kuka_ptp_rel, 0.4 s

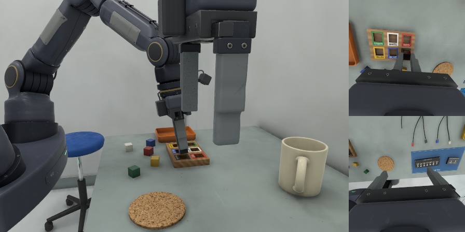R joints 1 18 -25 76 -11 79 -23, 448 -431 207, 0 0 -100, 0 -100 0, 110. L joints -38 55 -2 78 -18 49 48, 495 -123 53, 14 -14 -98, -1 -99 14, 19. Torso joints 436. Camera 369 -672 269, 19 95 -25, 98 -19 -1

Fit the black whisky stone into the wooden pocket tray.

L: PTP_REL {A1 0.03, A2 0.18, A3 -0.04, A4 0.08, A5 -0.02, A6 -0.27, A7 0.02}
L: GRIP(0.0)
